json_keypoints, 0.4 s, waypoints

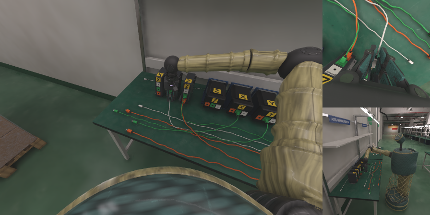R 696 -150 159, 3 -1 -100, 19 98 0, 12. Base. Head -8 47. Camera 129 -12 680, 68 -9 -73, -14 -99 0
{"arm": {"points": [692.9, -148.7, 279.1, 693.3, -165.5, 159.2, 699.2, -134.3, 159.1]}, "base": [0.0, 0.0, 0.000], "head": [-0.138, 0.818]}

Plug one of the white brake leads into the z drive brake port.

{"arm": {"points": [693.4, -228.0, 279.1, 690.0, -239.2, 159.3, 700.2, -221.9, 159.0]}}
